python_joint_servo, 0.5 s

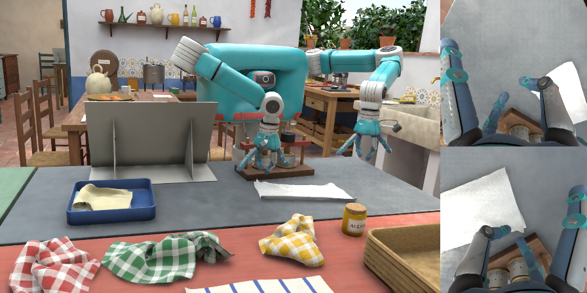R joints 91 37 -101 92 -80 64 58, 447 -124 68, -8 0 -100, -98 -18 8, 16, tips 0 -15 123, 96 0 108, 0 15 123, -90 0 114. L joints 88 51 -94 91 -84 71 51, 500 218 111, 0 1 -100, 100 -8 0, 28, tips 0 21 123, 96 0 108, 0 -20 123, -96 0 108. Torso joints 475. Base. Camera 1489 -644 452, -91 32 -26, 32 95 4
right.servo_j([1.592, 0.654, -1.769, 1.606, -1.390, 1.122, 1.007])
right.gripper.move(0.016)
right.move_thumb(0.000, -0.015, 0.123)
right.move_index(0.096, 0.000, 0.108)
right.move_middle(0.000, 0.015, 0.123)
right.move_ring(-0.090, 0.000, 0.114)
left.servo_j([1.531, 0.887, -1.634, 1.584, -1.460, 1.238, 0.891])
left.gripper.move(0.028)
left.move_thumb(0.000, 0.021, 0.123)
left.move_index(0.096, 0.000, 0.108)
left.move_middle(0.000, -0.020, 0.123)
left.move_ring(-0.096, 0.000, 0.108)
torso.move(0.475)
base.move(0.000, 0.000, 0.000)

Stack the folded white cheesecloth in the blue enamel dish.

right.servo_j([1.610, 0.652, -1.764, 1.601, -1.429, 1.110, 0.952])
right.move_thumb(0.000, -0.016, 0.123)
right.move_middle(0.000, 0.015, 0.124)
right.move_ring(-0.094, 0.000, 0.110)
left.servo_j([1.543, 1.034, -1.627, 1.717, -1.452, 1.255, 0.878])
left.gripper.move(0.027)
left.move_index(0.096, 0.000, 0.109)
left.move_ring(-0.096, 0.000, 0.109)
